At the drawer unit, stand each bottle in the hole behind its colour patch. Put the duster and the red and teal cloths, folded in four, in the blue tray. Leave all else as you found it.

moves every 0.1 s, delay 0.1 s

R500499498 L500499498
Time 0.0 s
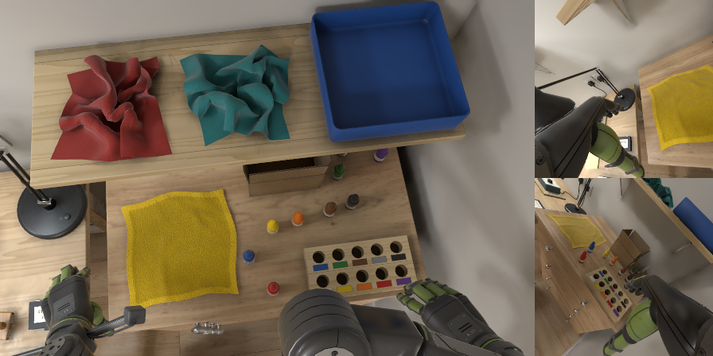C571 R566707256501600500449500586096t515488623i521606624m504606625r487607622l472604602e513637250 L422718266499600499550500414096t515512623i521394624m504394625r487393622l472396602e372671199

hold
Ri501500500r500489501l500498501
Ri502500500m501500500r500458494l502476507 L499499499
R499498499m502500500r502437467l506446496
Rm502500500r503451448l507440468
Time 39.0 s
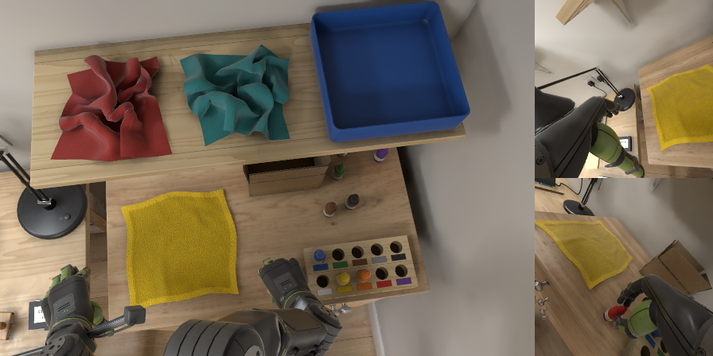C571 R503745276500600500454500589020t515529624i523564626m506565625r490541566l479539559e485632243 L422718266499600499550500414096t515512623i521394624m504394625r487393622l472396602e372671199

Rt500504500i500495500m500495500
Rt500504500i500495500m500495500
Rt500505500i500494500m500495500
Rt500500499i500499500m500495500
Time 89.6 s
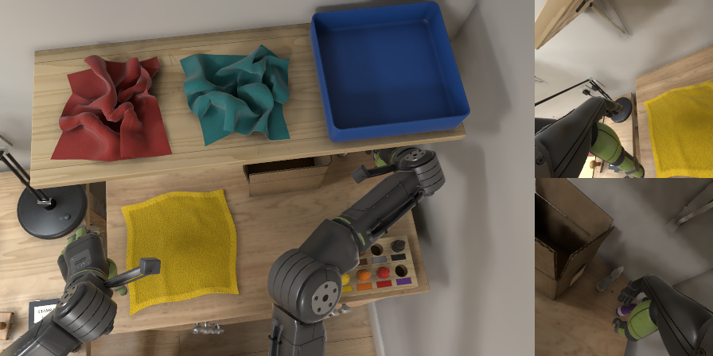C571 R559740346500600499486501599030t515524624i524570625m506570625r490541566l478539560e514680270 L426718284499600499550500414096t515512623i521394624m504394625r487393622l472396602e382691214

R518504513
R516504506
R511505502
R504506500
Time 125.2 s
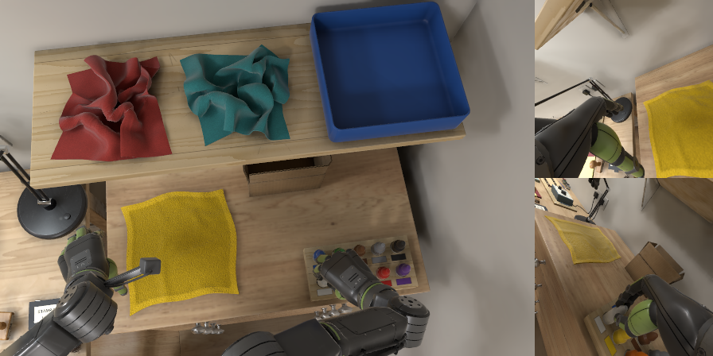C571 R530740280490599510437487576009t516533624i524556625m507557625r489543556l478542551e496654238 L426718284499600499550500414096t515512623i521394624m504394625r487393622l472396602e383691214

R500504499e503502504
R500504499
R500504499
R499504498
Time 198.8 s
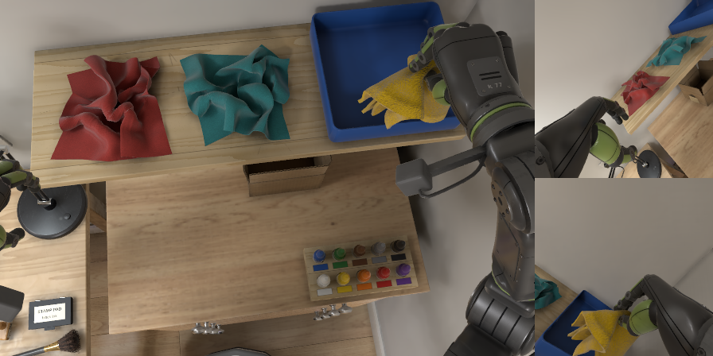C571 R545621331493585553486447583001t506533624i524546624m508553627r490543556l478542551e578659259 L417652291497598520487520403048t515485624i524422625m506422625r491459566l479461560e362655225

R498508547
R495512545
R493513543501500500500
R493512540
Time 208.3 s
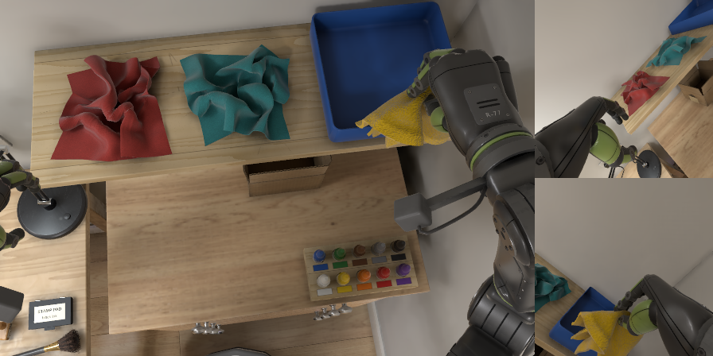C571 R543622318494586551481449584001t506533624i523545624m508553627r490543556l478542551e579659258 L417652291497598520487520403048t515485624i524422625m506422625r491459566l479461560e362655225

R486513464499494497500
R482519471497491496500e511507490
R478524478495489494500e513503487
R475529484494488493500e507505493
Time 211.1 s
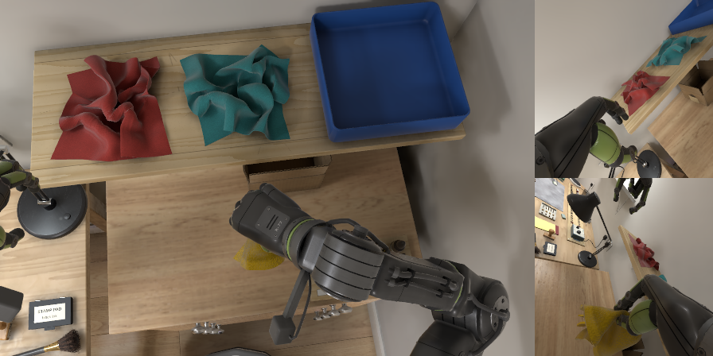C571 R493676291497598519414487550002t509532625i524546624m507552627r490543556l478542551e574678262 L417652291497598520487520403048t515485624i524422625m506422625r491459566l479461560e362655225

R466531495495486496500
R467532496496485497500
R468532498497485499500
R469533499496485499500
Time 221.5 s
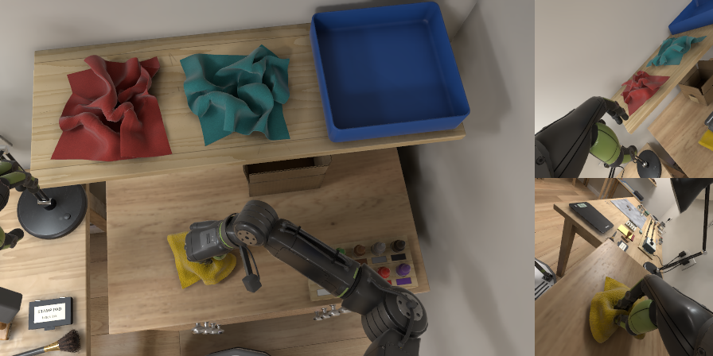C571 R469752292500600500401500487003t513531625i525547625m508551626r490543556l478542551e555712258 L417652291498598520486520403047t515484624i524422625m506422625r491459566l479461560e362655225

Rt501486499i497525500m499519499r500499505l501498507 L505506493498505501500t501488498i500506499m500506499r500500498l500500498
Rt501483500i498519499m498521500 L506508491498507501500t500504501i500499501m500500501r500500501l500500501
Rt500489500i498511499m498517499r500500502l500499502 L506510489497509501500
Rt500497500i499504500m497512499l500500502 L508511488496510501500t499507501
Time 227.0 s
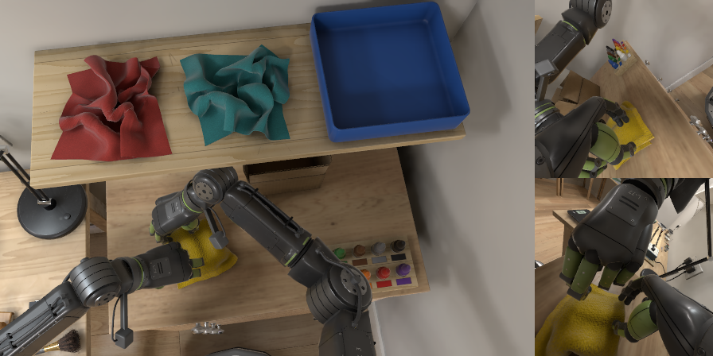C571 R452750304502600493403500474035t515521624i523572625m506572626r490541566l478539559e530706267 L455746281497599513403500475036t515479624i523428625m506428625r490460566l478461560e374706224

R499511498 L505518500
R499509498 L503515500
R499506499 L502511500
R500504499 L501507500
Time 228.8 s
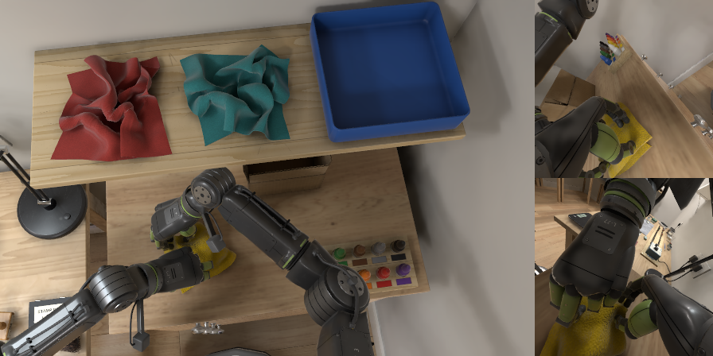C571 R452753301503599488403500475020t515530623i524567625m506565625r490541560l479540554e529707267 L458755282495598518403500475032t515477624i523429626m506429625r490460566l479461559e377711223

Rt500498501r500500503l500500502 L500500499
R501501499l500500503 L500501499
R501502499r500500503 L500502500
R501502499 L500503500
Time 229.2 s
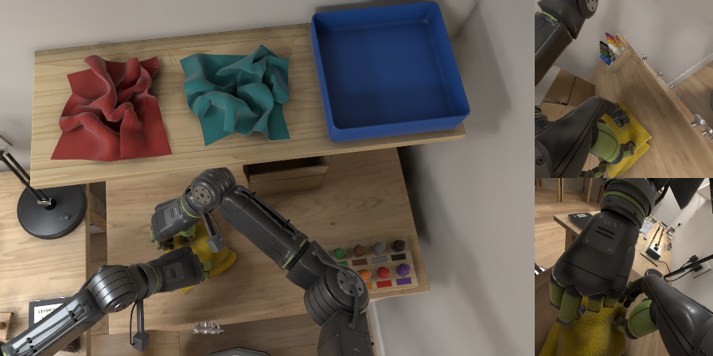C571 R452753301503599488403500475022t515529624i523567625m506565625r490541562l478540556e529707267 L458755282495598518403500475033t515477624i523429626m506429625r490460566l479461559e377711223

R500502498l500499501 L501502499
R500502498 L501502499
Rr500500501l501500501 L500503500
R501501499 L500503500m500500501
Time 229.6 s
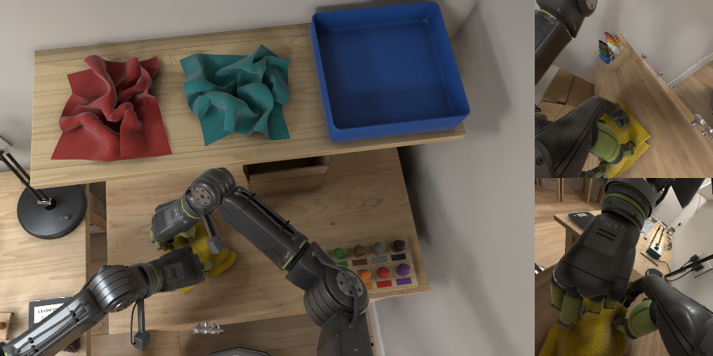C571 R452754300503599488403500475022t515529624i523567625m506565625r490541564l478539558e529707266 L458757282495598518403500475033t515477624i523429626m506429625r490460566l479461560e378712223

L500503500
R501502499
Li501499500m500499501
Lm500498501
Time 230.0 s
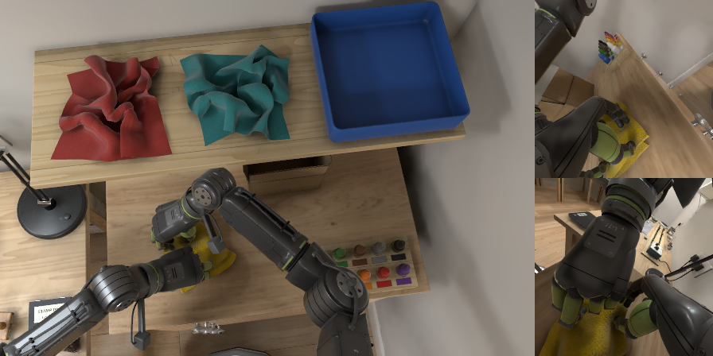C571 R452755300503599488403500475021t515529624i523567625m506565625r490541565l479540558e529707266 L458757282495598518403500475032t515477624i523430626m506430625r490460566l479461560e378712223

R500501499
Lt499500501
Li500499500
Lm499497501
hold
L500502500
Lt500495500i500501500m500501501
Lt500493499i500504500m501504500
L499502499t501493499i500504500m501505500
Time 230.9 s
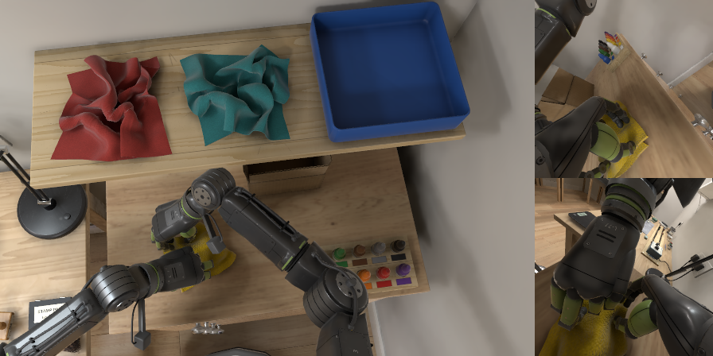C571 R452755300503599488403500475021t515529624i523567625m506565625r490541565l479540558e529707266 L458757282495598518403500475031t514476625i524430625m506430625r490460566l479461560e378712223

L499503499t501494499i500505500m500505500
Li500505500m500505500
Lt500497500i500505500m500505500
L498503499t500497500i500505500m500505500
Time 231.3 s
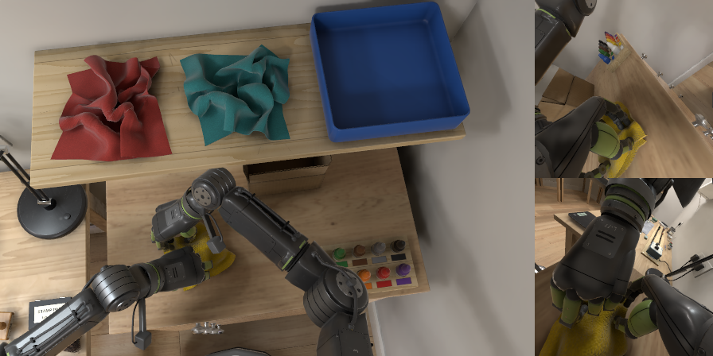C571 R452755300503599488403500475021t515529624i523567625m506565625r490541565l479540558e529707266 L458757282496598518403500475019t515469624i524435625m506435625r490460566l479461560e378712223

Lt500496500i500505500m500504500
Lt500495500i500505500m500504500
Lt500495500i500505500m500504500
Lt500494499i500506499m500505500
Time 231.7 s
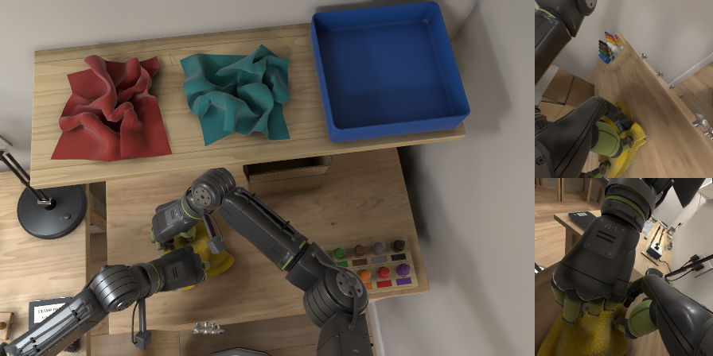C571 R452755300503599488403500475021t515529624i523567625m506565625r490541565l479540558e529707266 L458757282496598518403500475012t515467625i524441626m506439625r490460566l479461560e378712223

Lt500492499i500506499m500499500
Lt500497499i500506500m500499500
Li499506500
Lt501488497i498505498m500504499
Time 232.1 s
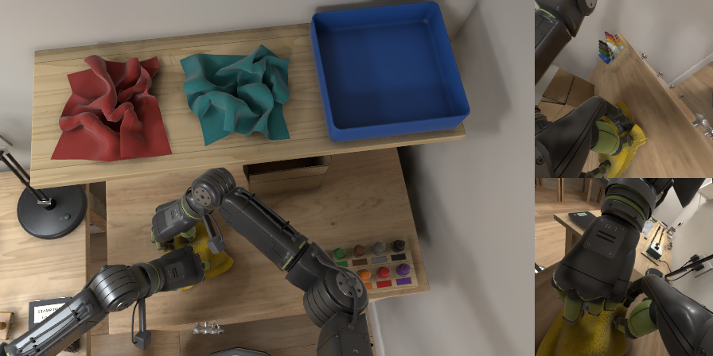C571 R452755300503599488403500475021t515529624i523567625m506565625r490541565l479540558e529707266 L458757283496598518403500475009t515466625i525445626m506440625r490460566l479461560e378712223

Lt502477492i497509495m499509496r500500498l500500498
Lt504467486i496513493m499514494r500500497l501500497
Lt504468485i497515493
Lr500500497l501499497
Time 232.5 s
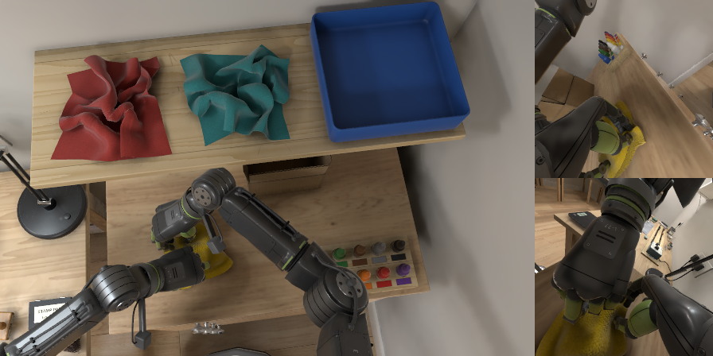C571 R452755300503599488403500475021t515529624i523567625m506565625r490541565l479540558e529707266 L458757282496598518403500475003t514463624i523446626m506443624r490460564l479461558e378712223

Lt504470486r500500497
Li495513494l500500498
Lt504470486r500500497l500500498
Lm499512494l500500498
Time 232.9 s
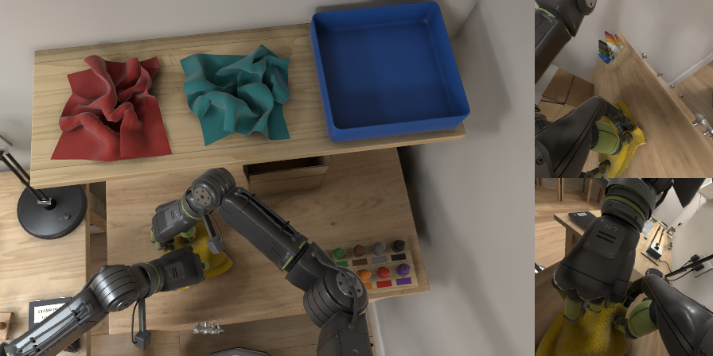C571 R452755300503599488403500475021t515529624i523567625m506565625r490541565l479540558e529707266 L458757282495598518403500475002t515462624i525448625m506443624r491460560l479460554e378712223

L499503499i495513494r499499497l500499498
Ll500499498
Li496514494
Lt505470486r500499499l500499499
hold
Lr500498499
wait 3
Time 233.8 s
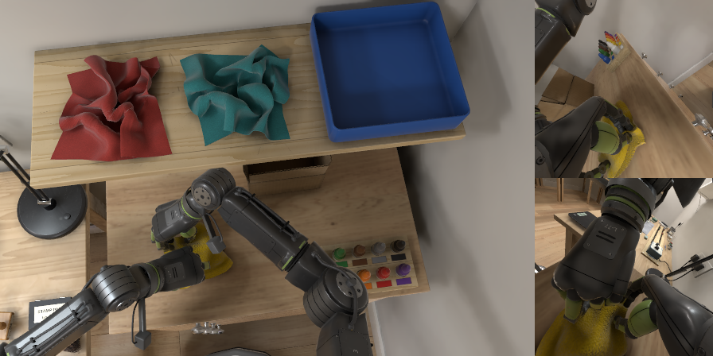C571 R452755300503599488403500475021t515529624i523567625m506565625r490541565l479540558e529707266 L458757282495598518403500475001t514462624i525447625m506443624r490457556l478458551e378712223

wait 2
R501498499
R501494499
R502490500
R502486500
R505482501t500499500
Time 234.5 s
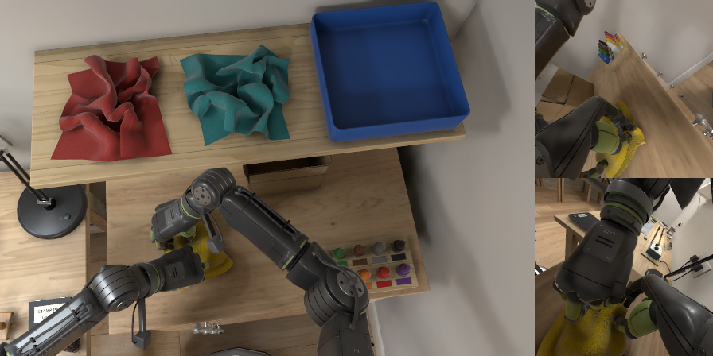C571 R452753300503599488403500475022t515529624i523567625m506565625r490541565l479540558e529707267 L458757283496598518403500475001t514462624i525447625m506443624r490457556l478458551e378712223

R509482503501500500500
R515486505503500501500 L498501499
R519491506504500501500t500495500i500504500m500506500r500499501l500500501 L498499499
R523493507504500501500 L498495499
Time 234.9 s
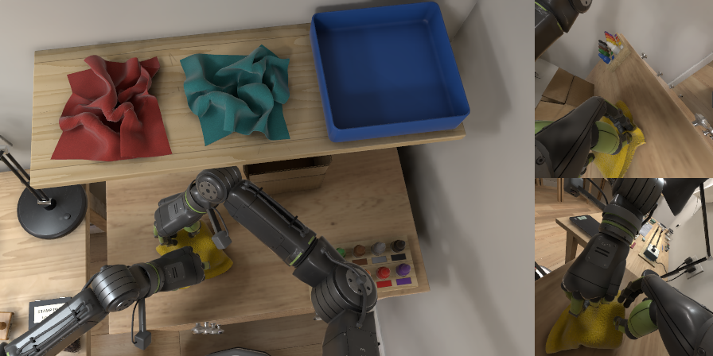C571 R455746302502599490403500475023t515528624i523567625m506565625r490541565l479540558e533705268 L458757282495598518403500475001t514462624i525447625m506443624r490457556l478458551e378712223

R524494507504500501500 L498491499
R523495507504500501500 L497487499
R521495506503499501500 L497484498
R517495505503499501500 L495482498499499500500
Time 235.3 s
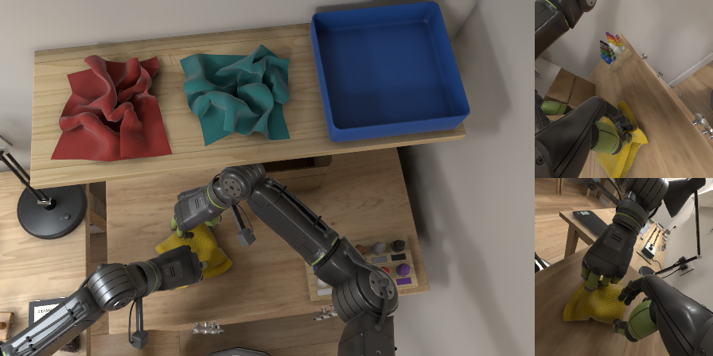C571 R466744306501600496403500475032t515523624i524571625m506571625r491540566l479540559e542705267 L457754282495598518403500475001t514461624i525447625m506443624r490457556l478458551e377711223

R513496503503500500500 L493482498498499500500
R509498502 L492483497498499499500
R506498501 L492483498498498499500
L492483498497498500500
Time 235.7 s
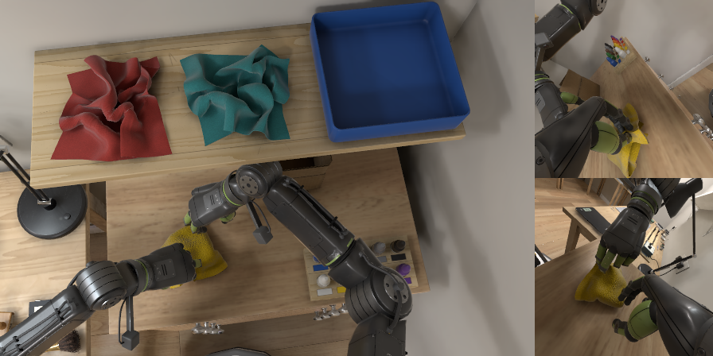C571 R472743308500600500403500475032t515523624i524571625m506571625r491540566l479540559e547704266 L455747282495599516404500474001t514461624i525447625m506443624r490457556l478458551e375708224

L493483497497499500500
R500499499 L493484498498499499500
L493485498498499499500
L494487498498499500500
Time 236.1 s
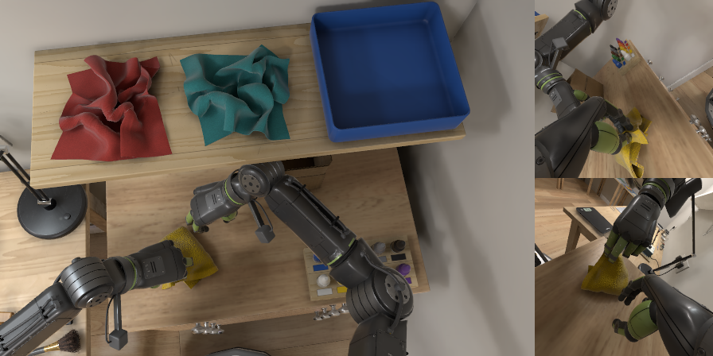C571 R472743309500600500403500475032t515523624i524571625m506571625r491540566l479540559e547704266 L451740281496599512404499471001t514461624i525447625m506443624r490457556l478458551e372705224

L496490498499499500500
L497493498
L498495498
L499497499
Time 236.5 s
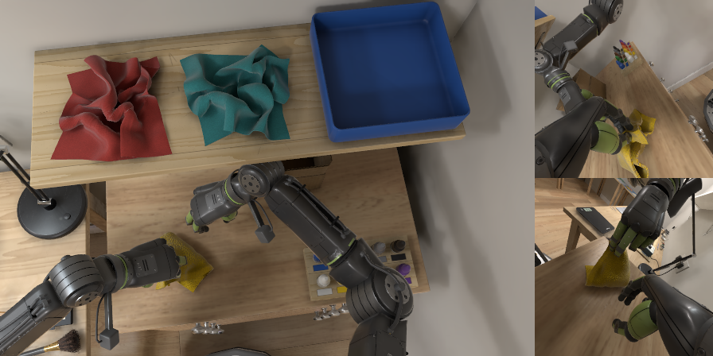C571 R472743309500600500403500475032t515523624i524571625m506571625r491540566l479540559e547704266 L449736281496599510405499470001t514461624i525447625m506443624r490457556l478458551e371703224

hold
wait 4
R499499499
hold
hold
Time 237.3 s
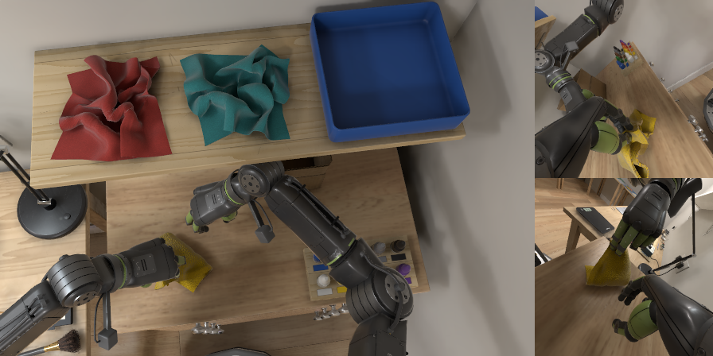C571 R472743309500600500403500475032t515523624i524571625m506571625r491540566l479540559e547704266 L449736281496599510405499470001t514461624i525447625m506443624r490457556l478458551e371702224

hold
R502499499 L501496499500499500500
R505499499 L502492500499499500500
R508499499 L504488501499499499500
R511500499 L505485501499498499500
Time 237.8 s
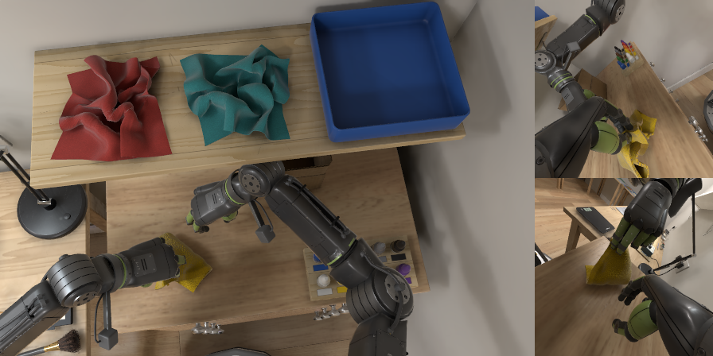C571 R473743309500600500403500475032t515523624i524571625m506571625r491540566l479540559e547704266 L449734281496599509405499469001t514461624i525447625m506443624r490457556l478458551e371702225

R514500499 L507480502
R517501498501500501500 L508477503499498499500
R518501499 L509475503499497499500
R516501499 L509474503499497500500
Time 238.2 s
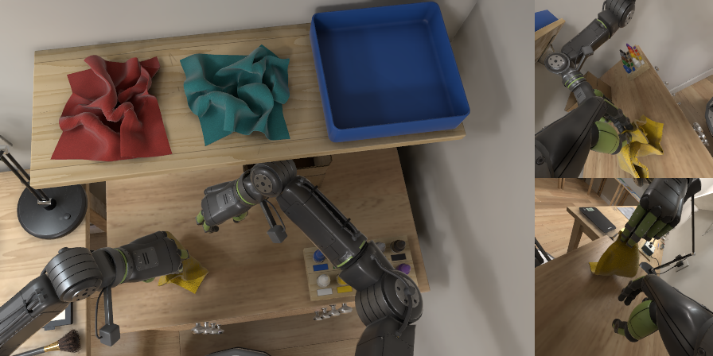C571 R479743309500600500403500475032t515523624i524571625m506571625r491540566l479540559e552704264 L452727282497600508406500467001t514461624i525447625m506443624r490457556l478458551e373699228

R513499499 L510474504499497499500
R511500499 L510475505498497499500
R508500499 L511475505498497499500
R504500499 L511476505499497499500
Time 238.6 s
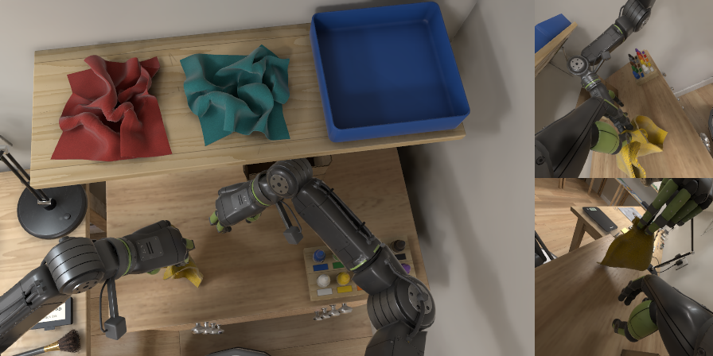C571 R485744309499600501403499475032t515523624i524571625m506571625r491540566l479540559e556704262 L456716285498600505407500462001t514461624i525447625m506443624r490457556l478458551e377694234

L510477505499497500500
L509479504499498500500
R500498498 L508481504500498499500
L506485503500498499500
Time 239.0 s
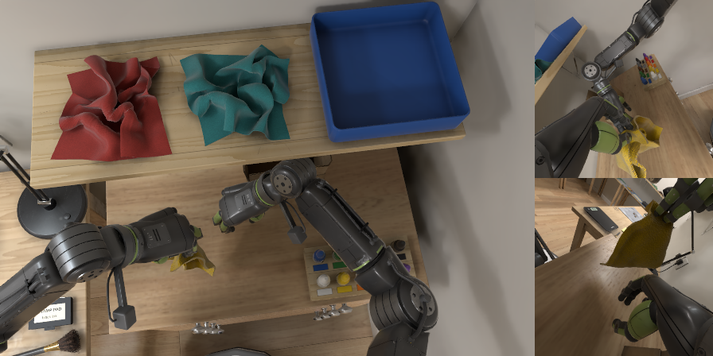C571 R486744309499600500403499475032t515523624i524571625m506571625r491540566l479540559e557705262 L461707287498600503409500459001t514461624i525447625m506443624r490457556l478458551e382688240

L504490502
R499499499 L502493500
L501496499
hold
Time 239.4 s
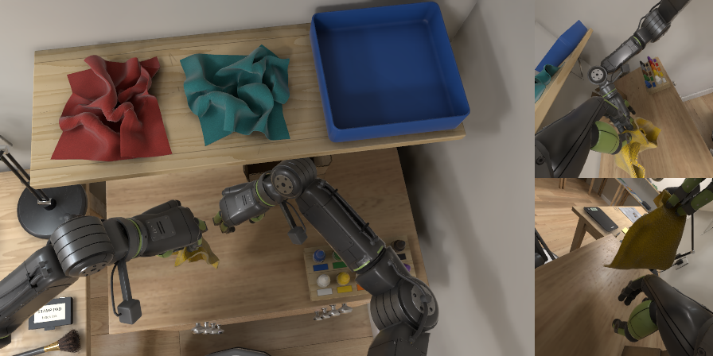C571 R486744309499600500403499475032t515523624i524571625m506571625r491540566l479540559e557705262 L463702289499600503410500457001t514461624i525447625m506443624r490457556l478458551e384686242

hold
hold
hold
hold
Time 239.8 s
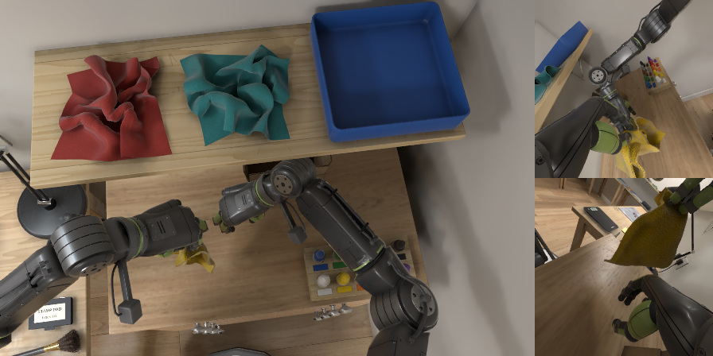C571 R486744309499600500403499475032t515523624i524571625m506571625r491540566l479540559e557704262 L464702289499600503410500457001t514461624i525447625m506443624r490457556l478458551e384686242

L498499498
hold
hold
hold
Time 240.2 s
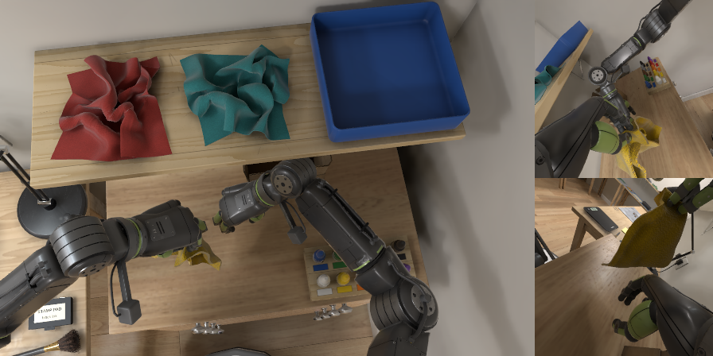C571 R486744309499600500403499475032t515523624i524571625m506571625r491540566l479540559e557704262 L463702289499600503410500457001t514461624i525447625m506443624r490457556l478458551e384686242

hold
hold
L499499499
hold
